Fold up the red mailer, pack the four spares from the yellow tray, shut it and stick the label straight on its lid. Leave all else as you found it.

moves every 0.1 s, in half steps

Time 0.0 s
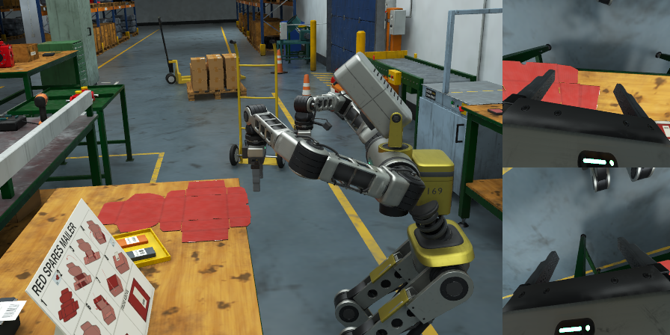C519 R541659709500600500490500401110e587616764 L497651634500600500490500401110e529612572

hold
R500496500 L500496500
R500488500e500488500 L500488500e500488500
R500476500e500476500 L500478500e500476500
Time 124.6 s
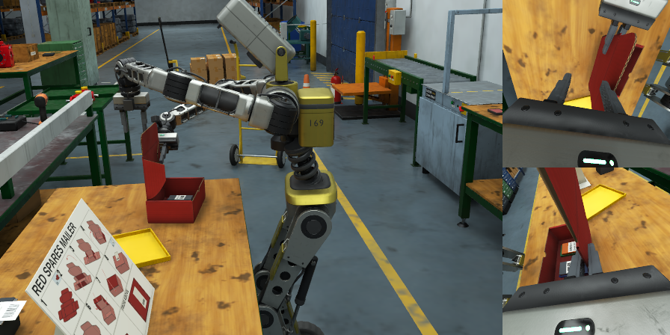C519 R409650699494547412400500507008e470603786 L395618689500600507600500493055e443572629

L511502551478502501500
L506502528
L503500510
hold
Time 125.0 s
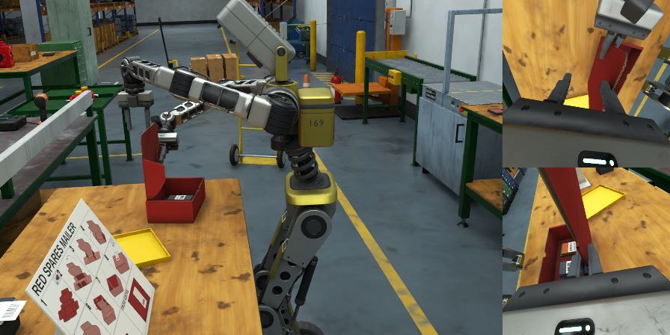C519 R409650699494547412400500507008e470603786 L396618694500600500600500492055e445573642

hold
L516504499
L532508498
L538510498
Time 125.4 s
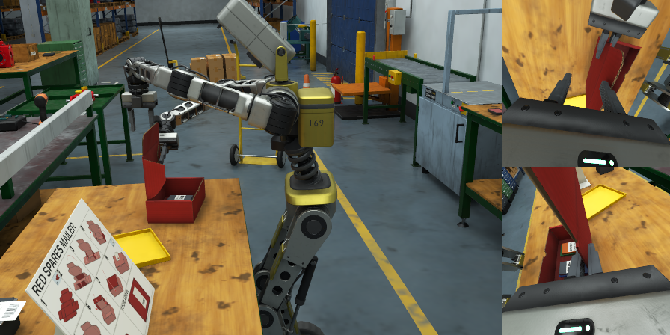C519 R409650699494547412400500507008e470603786 L400619694500600500600500492054e444572638

L538514498e496486468
L534520498
L532526498
L528532498
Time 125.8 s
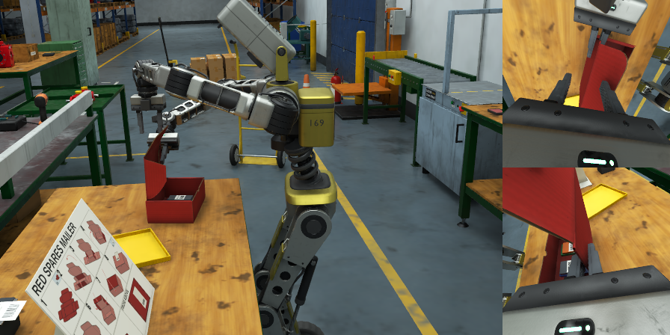C519 R410650699494548412400500506009e470603786 L407622693500600500600500492054e444570631

L524536499
L518538499
R496498500498502500500 L514538499
L512538499
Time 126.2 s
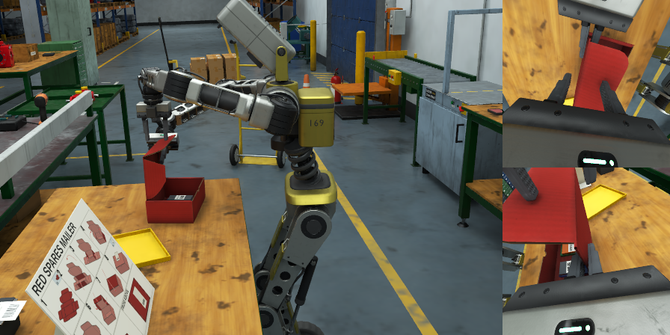C519 R409650699494547412400500507008e470603786 L411629693500600500600500492054e443572628

R498498500500502500535 L514536499500500500496
L512532499
R498498506498502498540 L510528499
R514498535498500498513e523494521
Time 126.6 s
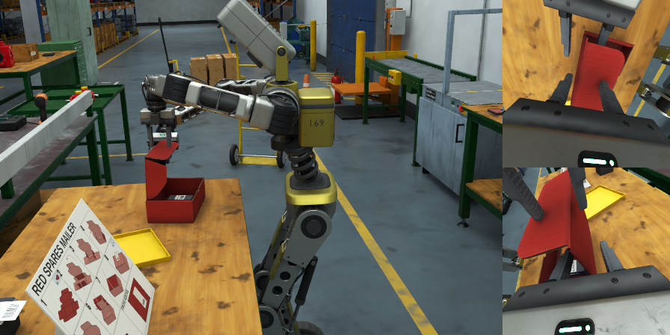C519 R410650700493547412400500507054e470603786 L414634693500600500600500492051e442574626

R526492571e542484537 L502512500
R524478593500500500500 L514512497
R516470597498502498472 L530518496498500502504
R513476577487514485500 L538526496e501492486
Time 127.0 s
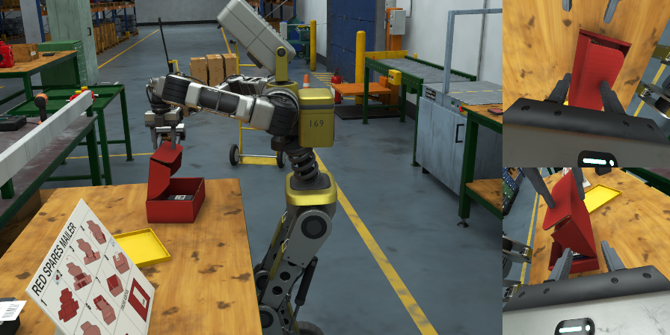C519 R414645720492545411400501510054e481600794 L418636692500600500600500492055e442574625

R515490555474526470500 L544536495500500500509
R519498545466532462500 L544546495
R523500545464536462500 L542554495500500500512
R527500544464538462500 L534560496
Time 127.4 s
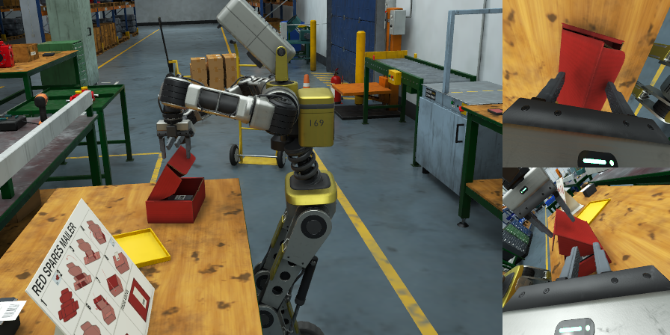C519 R419644730478526406410533530026e493603800 L428646691500600500600500492076e441575622

R531500542463538460500 L524560497500500500506
R535500540461536458500 L512556497
R536500538461536458500 L506550498
R538502538463538460500 L500540500498500502500
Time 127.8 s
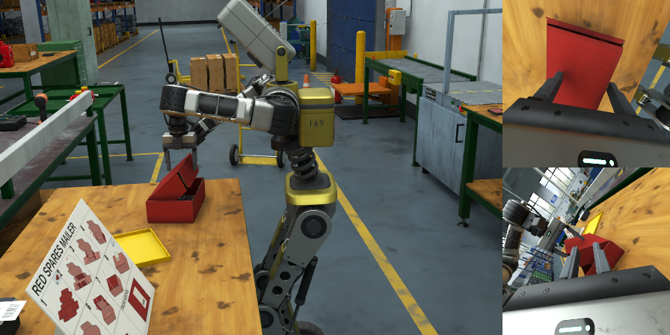C519 R426644739458509410436567537026e508603804 L431656691501600500600499492083e440581622

R538502536463538460500 L498532500
R538502532463536460500 L496526500e498508508
R540502530466534462500 L498524498e500500506
R538504528468534464500 L502524498e502492506
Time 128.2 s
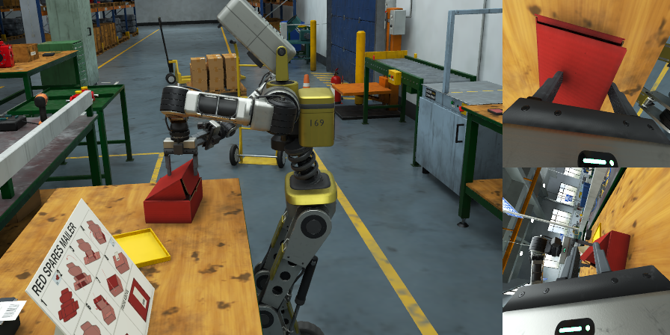C519 R435644746436503423469590529026e521598806 L431661691499600500600501492083e440582624

R534502524470530468500 L504520498e503490510
R519502515481518481500 L502514498e502490508
hold
R498502500498500498500
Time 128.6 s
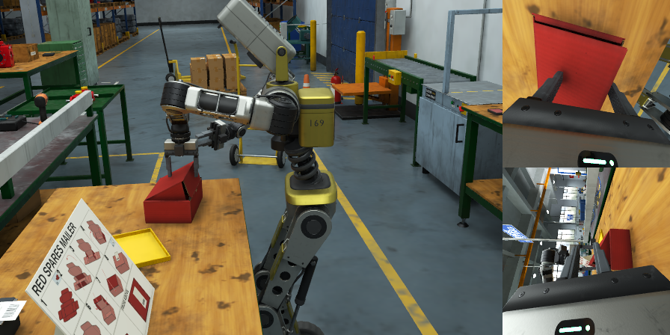C519 R439645748428503431483596521026e528594805 L431661691499600500600501492083e440579625

hold
hold
L500498498
L500486500
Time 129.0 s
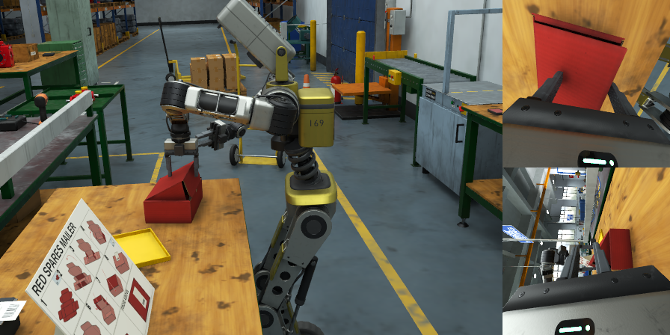C519 R439645748428503431484596521026e528595805 L432661691499600500600501492083e441579625

L500474500
L498470500
L500482500
R500500500
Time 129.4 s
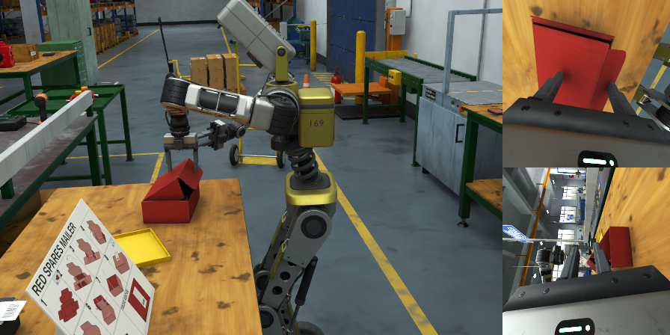C519 R439645748428503431483596521026e528594805 L432656691500600500600500492082e441577624

hold
hold
L494506500
L488510501
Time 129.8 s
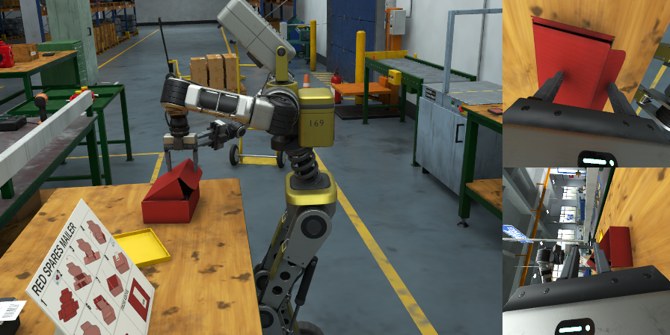C519 R439645748428503431483596521026e528594805 L431657691500600500600500492082e441577624

L484514501
L486516501
L490514501
L494510502
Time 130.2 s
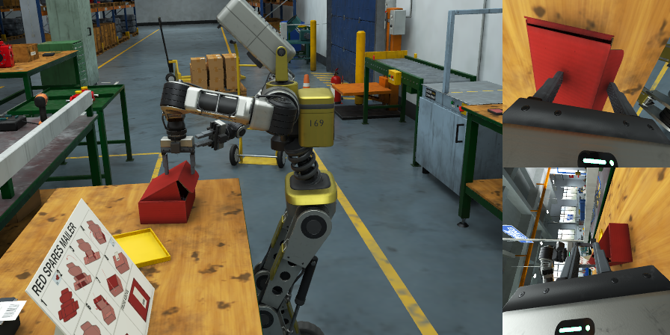C519 R439645748428503431483596521026e528594805 L429659691500600500600500492082e440579625

L496512500
L498516500
L502518500
L506518500
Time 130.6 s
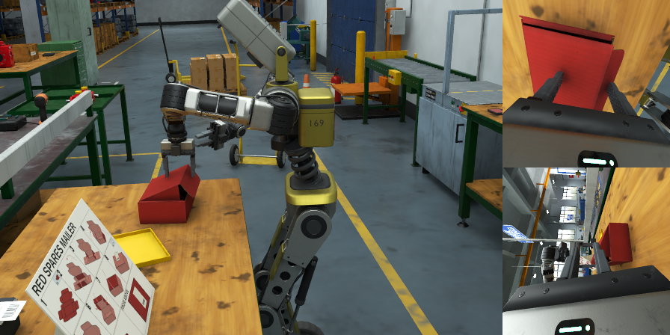C519 R439645748428503431483596521026e528594805 L429662691500600500600500492082e440580625

L504512500
hold
hold
hold
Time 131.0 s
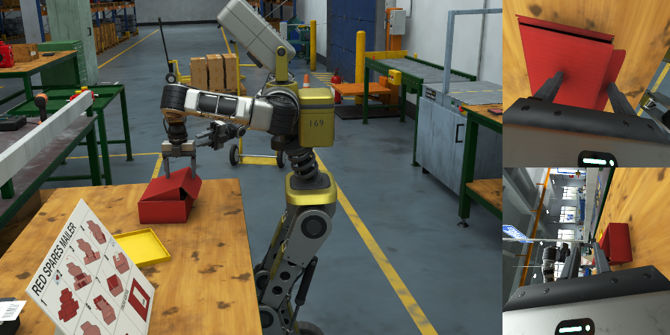C519 R439645748428503431483596521026e528594805 L429663691500600500600500492082e440581625

R458508495506490494474
R413514487511478487500
R390522479515474483500
R392528469515474483500e385536487
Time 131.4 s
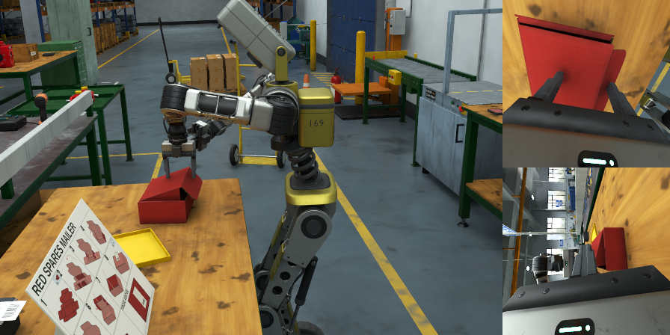C519 R421648745440515421488596526000e515601805 L429663691500600500600500492082e440581625

R397534456515472481500e370528474
R404540444515472481500e367520460
R417550429515472481500
R431552420515472481500
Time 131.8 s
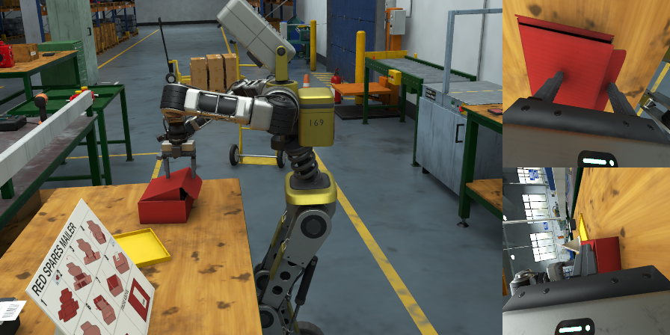C519 R401658731462530412494594535000e487606797 L429663691500600500600500492082e440581625

R447554415515474483500
R461552414515476483500
R475552415513476485500
R485548419513478485500
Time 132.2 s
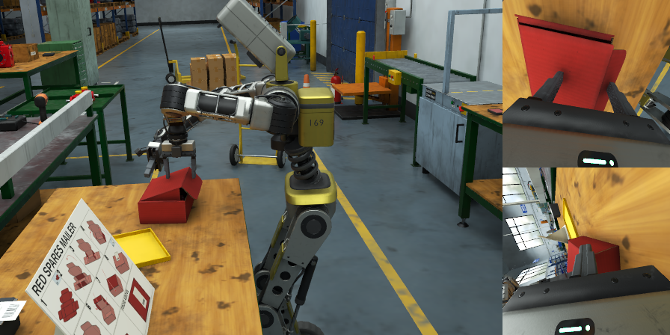C519 R394669713484542411498590543000e466610780 L429663691500600500600500492082e440581625

R493544424511480487500
R498536434509482489500
R501532448507486492500
R504526460508490494500
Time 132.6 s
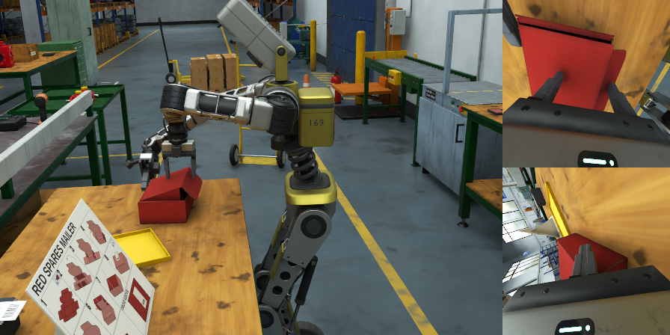C519 R393677700499549413499587549000e456614764 L429663691500600500600500492082e440581625

R510516473504494496500
R515508487
R516506495e503490512
R510504497 L498500500
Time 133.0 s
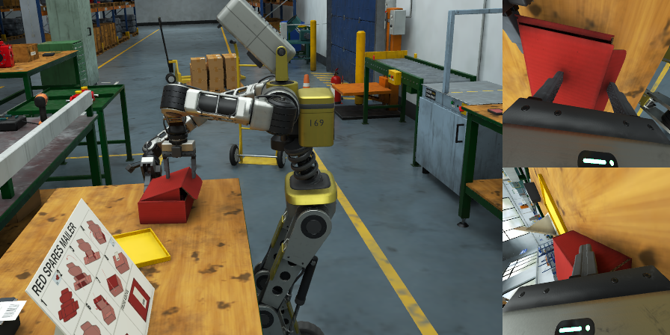C519 R397678697501550413499587550000e455614762 L429663691500600500600500492082e440581625

R504500500 L494490500500494500500
L488480499500490500500
L484472501
L484470501
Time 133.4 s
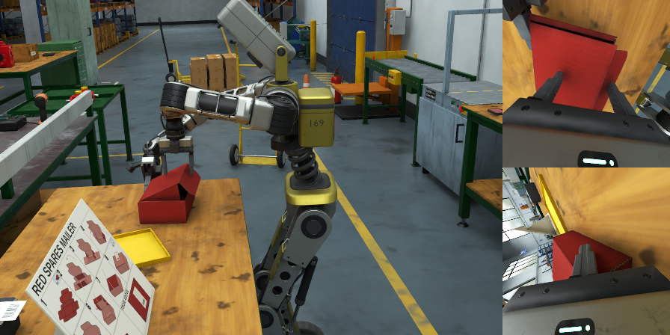C519 R397678697500550413500587550000e455613763 L427658691501600499600499497083e440580625

L482474501
L480478501
L480484501e502490504
L480490501
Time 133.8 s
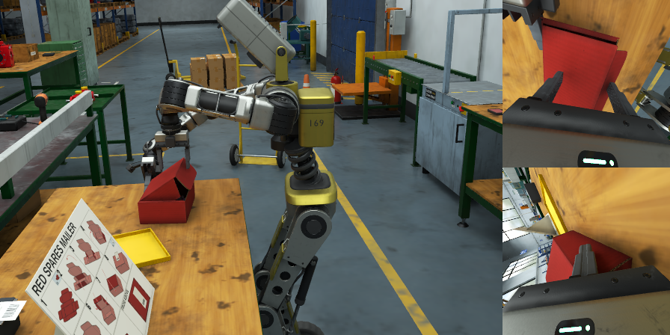C519 R396678697500550413500587550000e455613763 L424654691501600499600499497083e441578625

L480496501
L484498501
L488502503
L490504503
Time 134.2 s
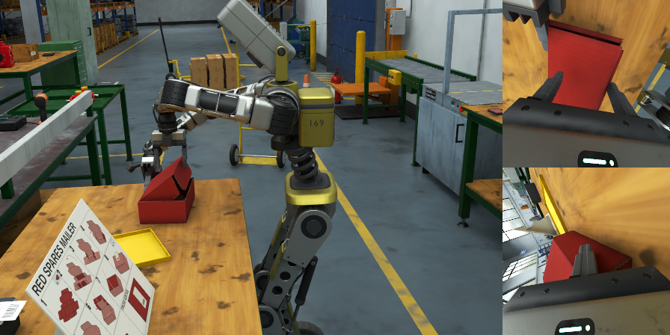C519 R396678697500550413500587550000e455613763 L422653691501600499600499497083e441578625

hold
hold
hold
L496512500
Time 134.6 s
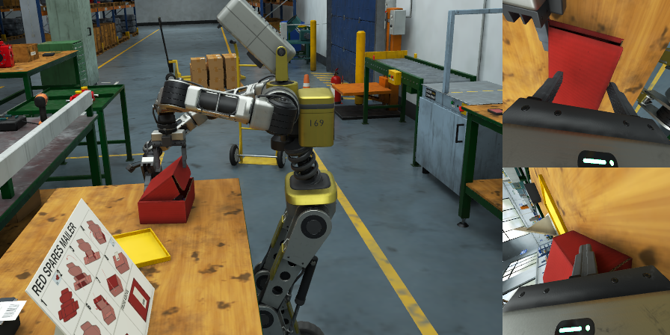C519 R396678697500550413500587550000e455613763 L422653691501600499600499496083e441578625

L496522500
L498532500
L500536502
L498532502
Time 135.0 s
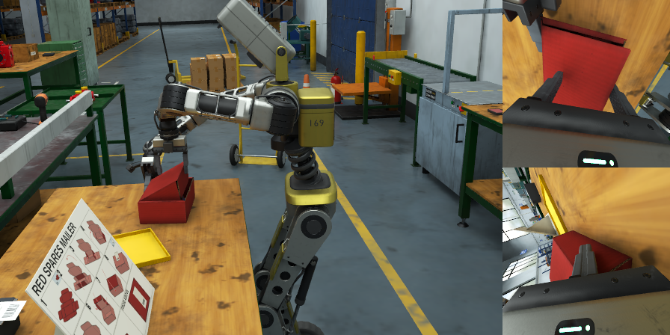C519 R396678697500550413500587550000e455613763 L423659691501600499600498497083e440581626

L496524500
R504502498 L498518500
L498516500
L496510500
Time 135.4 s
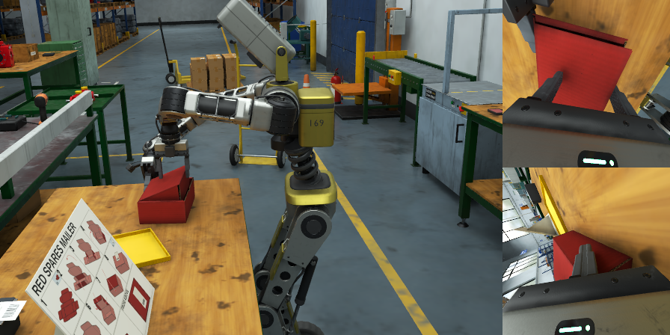C519 R396678697500550413500587550000e455613763 L424662691501600499600499496084e440583626

L494506500
hold
hold
L500506500500498504507
L508512500500498504512
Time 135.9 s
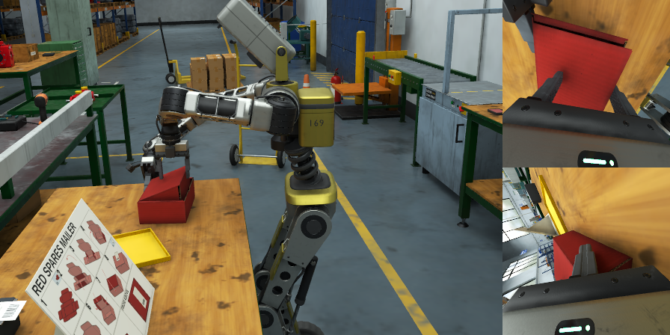C519 R396678697500550413500587550000e455613763 L424663691501600499600499497083e440583626

L510516499
L506518500502500502500
L506520500e500502500
R500502500 L504522498500500498516
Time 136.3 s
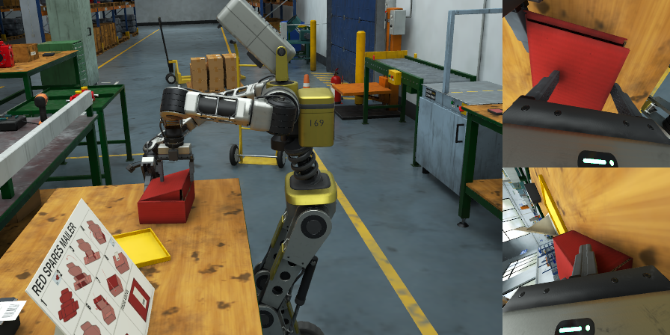C519 R396678697500550413500587550000e455613763 L426666691499600500600501497095e440583626

R488496505 L506518500
R477488517500502500526 L508518500
R479470551494516502500 L506516500
R491452585488530505500 L504512500
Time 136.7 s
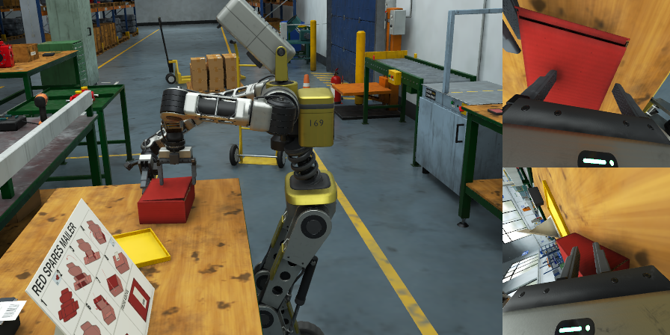C519 R393675701496548413501587548026e456613765 L426669691499600500600501497104e440584626

R507440606484538507500 L504508500
R519436607482540507500 L504502500
R537438606482540507500 L504480500
R554438601482540507500 L506456496500500498460
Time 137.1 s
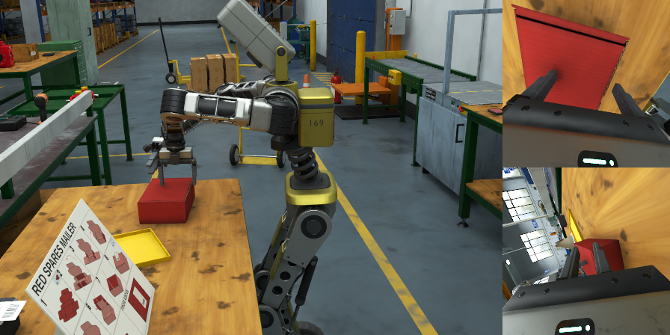C519 R397662725468537413509593536026e476607790 L427668691499600500600501497104e440584626

R572444592480542507500 L513438479500500500460e508452469
R585452581480540507500 L525436454500500500460e515430457
R596458568482538507500 L536448432500500500460e527412446
R602464558484538507500 L541464413500500498460e534414438
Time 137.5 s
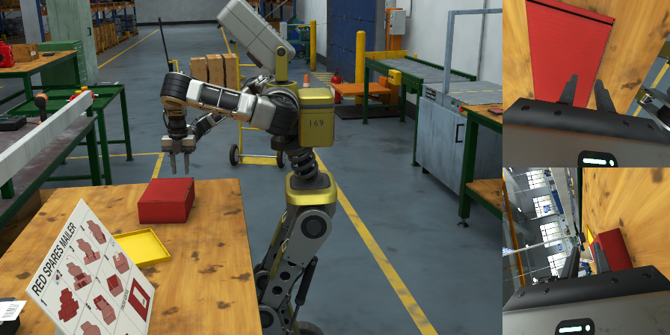C519 R415651743441523423513597520026e507603804 L431655682499600500600501497024e443570617

R601474544484536505500 L542476403500500498476e540426429
R596480534484532505500 L542486399e539448423
R588484527486528505500 L540492399e539466417
R577488519488526505500e571472490 L538494403
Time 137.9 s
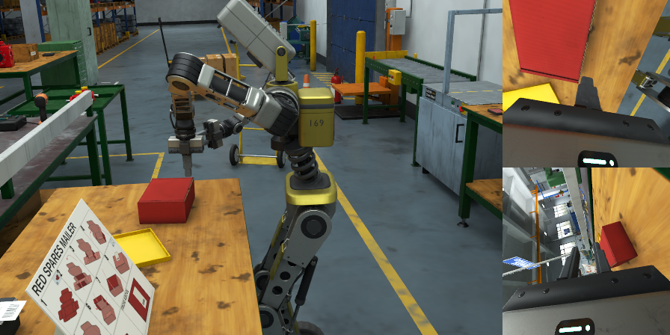C519 R436646751422514439513599506026e530593805 L441651661499600501600501497000e452557601

R563492514490522505500 L536498408
R549494509492516504500 L535500414
R528498504496508502500 L531502422
L526502432e539526421
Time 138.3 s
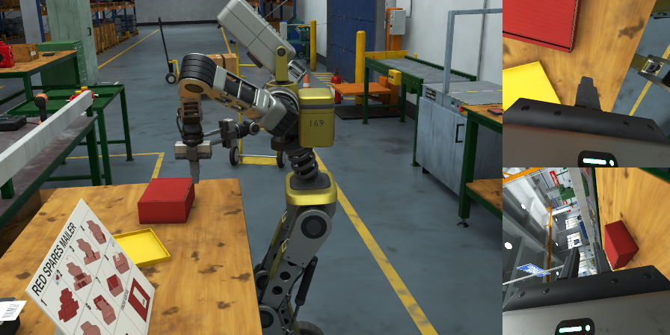C519 R447645753415509448511599499026e540589803 L448651642499600501600501497000e461557582

L521502445e534542428
L517502457e528540442
L511502477e514524471
hold
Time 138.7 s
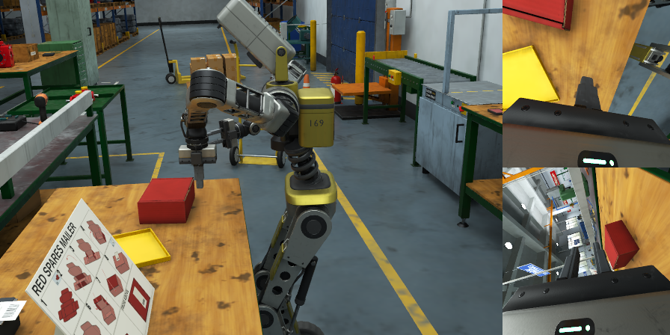C519 R447645753415508448510599499026e540589803 L452651633500600501600500497000e467564570

hold
hold
B499500501
B495500506
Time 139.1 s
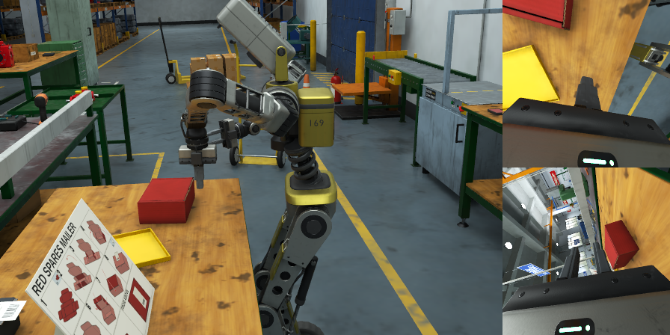C519 R447645753415509448511599499026e540589803 L452652633500600500600500497000e467564570

B488500516
B478499527
L502498498 B469499538
L504498498 B461499548
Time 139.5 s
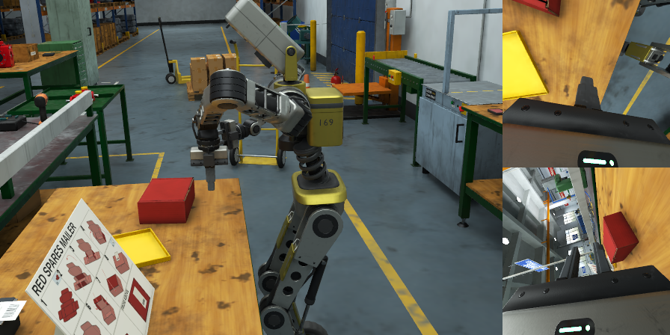C519 R450645746419509442511599500026e539589803 L464652627500600500600500505000e484565565

R500500498 B454498557
L502500498 B448497564
B444496570
B441496575
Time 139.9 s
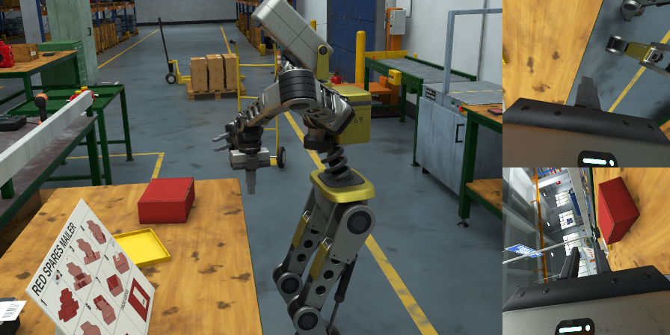C519 R459645730432509428510599502026e536590803 L496651616500600500597500524000e528565559

L500500500 B439495578
B437495579
B438495578
B440496576
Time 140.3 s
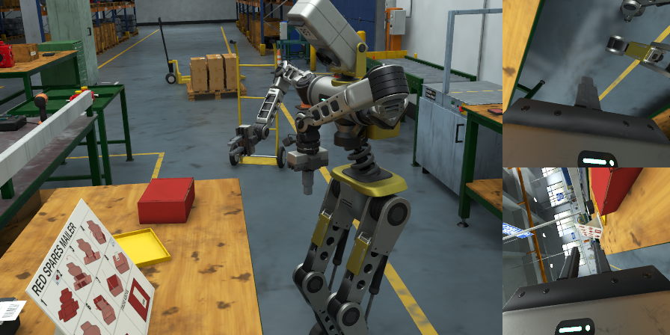C519 R475645714451508413509599504026e532590803 L538651611500600500589500546000e583565564

B443496572
B447497566
B453497559
B460498550
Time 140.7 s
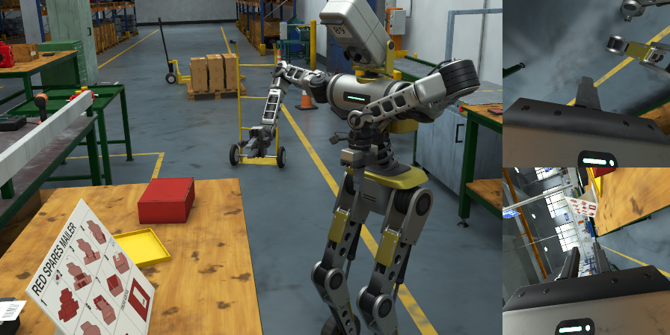C519 R492645703469508405508599506026e530590802 L575651615499600500578500563000e627565578

B468499541
L497500500 B476500531
R500500500 B485500520
R499500501 B493500509
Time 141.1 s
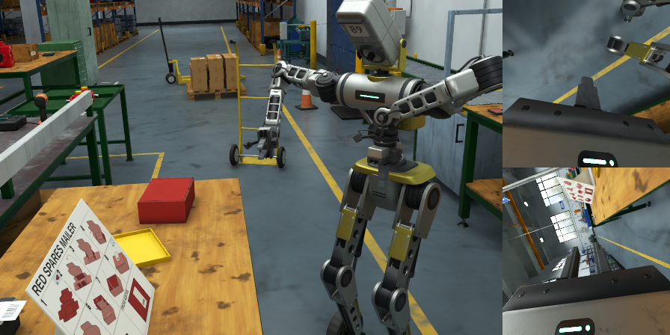C519 R501645699479508403508599507026e529589801 L591651620499600500571500570000e647565587

L496502499 B502500503
B511500505
B519500511
R499502499 B527500517
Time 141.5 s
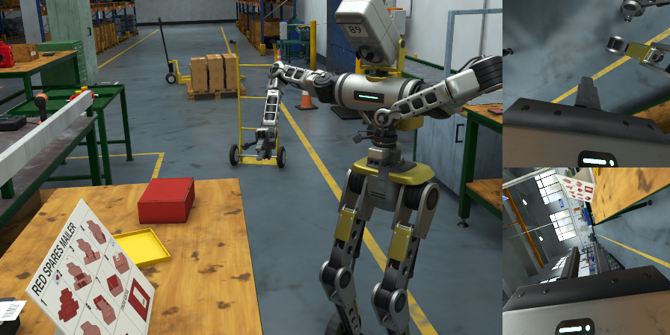C519 R498645695480508402508599507026e524589797 L590651617500600500570500572000e646565586

B534501521
L500500500 B541501525
L501500499 B547501530
R500500497 B553502533
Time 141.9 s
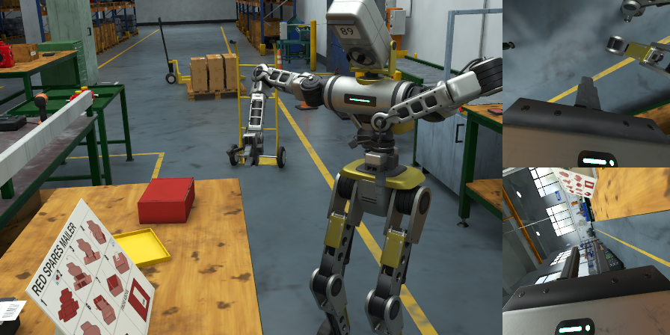C519 R487645674488508401507599508026e505589778 L584651603500600500564500577000e643565576

B558502536
B562502539
B565503541
B568503542
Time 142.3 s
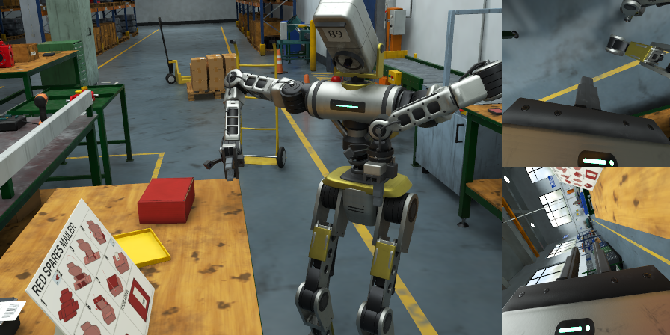C519 R473645640499508400506599508026e479589745 L578651581500600500555500584000e640565561

B570503543
B571503544
B571503544
B570502543
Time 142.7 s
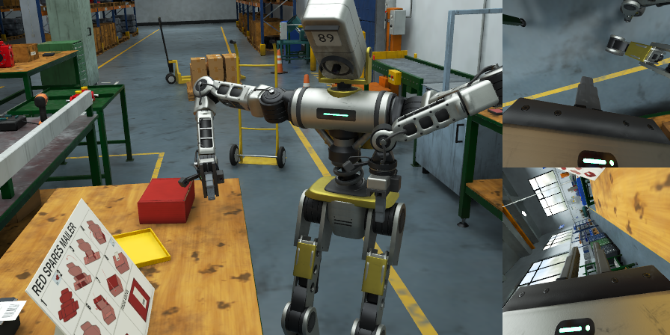C519 R461645599513509401505599509026e454589705 L573651555500600500543500590000e637565543

R500500500 B568502542
B565503540
B561503538
B556502535
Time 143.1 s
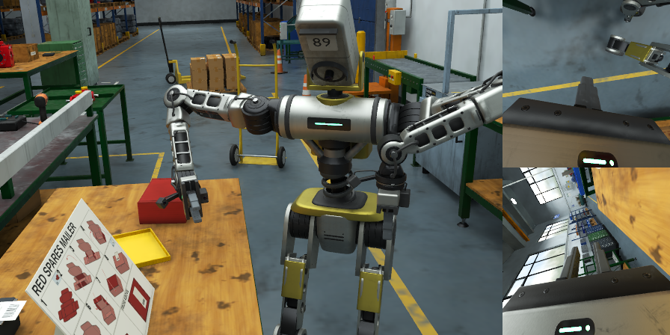C519 R456645561525509403504599510026e435589664 L572651530500600500532500595000e637565527

B551501532
B545501528
B539501524
B531501520
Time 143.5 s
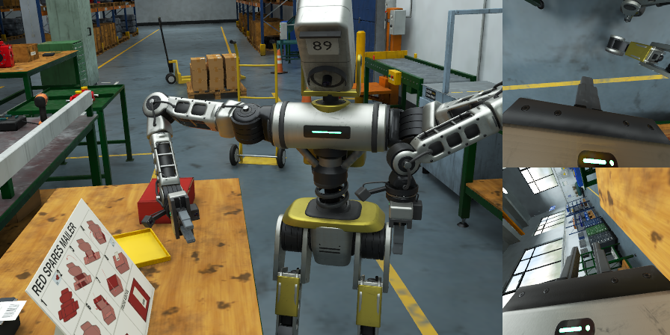C519 R455645533533509406503599510026e425589634 L573652513500600500524500597000e638565515

B524500515
R499498504 B516500510
L498500500 B508500505
R500500502
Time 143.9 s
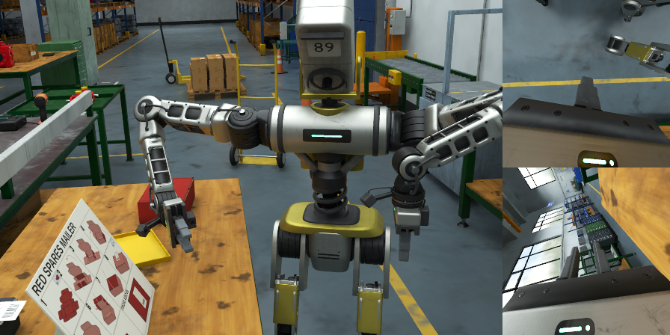C519 R455645523536509407503599510026e422589623 L574652506500600500520500598000e639565511

hold
hold
hold
R496500507500502500500
